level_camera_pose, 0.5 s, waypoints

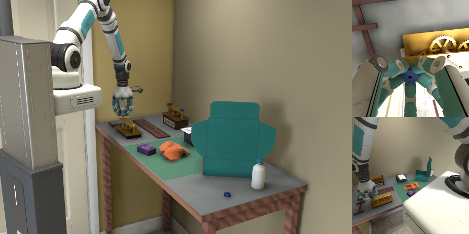R -266 570 1924, 0 100 0, -51 0 -86, 20, tips 0 -18 145, 16 -5 145, 11 14 145, -11 15 145, -17 -6 145. Camera 663, 1 29 96, 100 -2 0
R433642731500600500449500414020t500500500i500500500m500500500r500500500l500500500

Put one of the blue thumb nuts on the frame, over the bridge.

R434643731500600500449500414005t500505497i493503496m496493497r503493496l508503496
